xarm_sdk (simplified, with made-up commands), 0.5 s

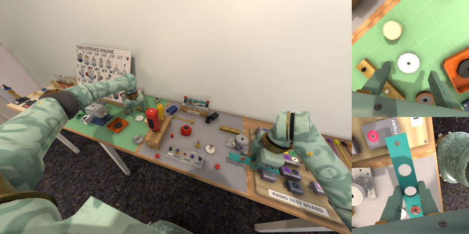R 440 -182 125, 0 1 -100, -100 0 0, 27. L 579 436 63, -1 0 -100, -63 78 0, 66. Base. Head 20 45. Camera 157 28 560, 66 24 -71, 34 -94 0
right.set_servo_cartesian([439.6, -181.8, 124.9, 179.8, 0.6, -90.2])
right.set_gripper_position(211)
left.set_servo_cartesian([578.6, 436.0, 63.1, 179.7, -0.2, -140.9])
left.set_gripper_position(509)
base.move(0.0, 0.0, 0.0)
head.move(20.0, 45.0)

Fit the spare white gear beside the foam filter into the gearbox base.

right.set_servo_cartesian([439.4, -181.9, 125.1, 179.8, 0.6, -90.2])
right.set_gripper_position(0)
left.set_servo_cartesian([583.2, 436.9, 30.0, 179.9, 0.0, -140.9])
base.move(0.0, 0.1, 0.0)
